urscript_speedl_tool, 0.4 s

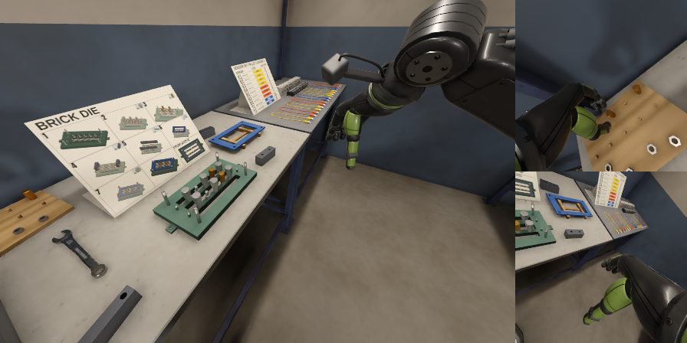R 184 211 350, 0 100 0, 0 0 100, 96, tips 15 -12 123, 21 106 124, 4 106 125, -13 107 122, -28 104 102. L -726 324 297, 2 100 0, 82 -2 -57, 29, tips 15 -25 124, 24 -69 126, 6 -69 125, -9 -40 66, -21 -39 59. Base. Camera 442, 0 62 78, 100 0 0

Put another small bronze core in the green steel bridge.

speedl(in_tool([-0.001, 0.002, 0.001, 0.00, 0.00, 0.00]), a=5) # right
rq_move(0) # right
set_thumb([0.000, 0.000, 0.000]) # right
set_index([0.000, 0.000, 0.000]) # right
set_middle([0.000, 0.000, 0.000]) # right
set_ring([0.000, 0.000, 0.000]) # right
set_little([0.000, 0.000, 0.000]) # right
speedl(in_tool([-0.033, -0.063, 0.111, 0.02, 0.00, -0.43]), a=5) # left
rq_move(177) # left
set_thumb([0.000, 0.000, 0.000]) # left
set_index([0.000, 0.000, 0.000]) # left
set_middle([0.000, 0.000, 0.000]) # left
set_ring([0.000, 0.000, 0.000]) # left
set_little([0.000, 0.000, 0.000]) # left
set_base([0.000, 0.000, 0.000])
